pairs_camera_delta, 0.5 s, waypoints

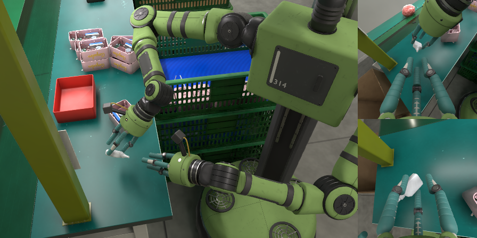R -198 89 983, -62 70 35, -55 -71 45, 42. L -80 117 898, -82 -11 56, 43 -76 49, 23. Camera 867, 0 -68 -73

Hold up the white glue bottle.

R: position x=+0 y=+0 z=+0 rotation rx=-0.1 ry=+0.0 rz=+0.0 grip=-4 | L: position x=-38 y=-1 z=+28 rotation rx=-0.1 ry=+0.2 rz=+0.2
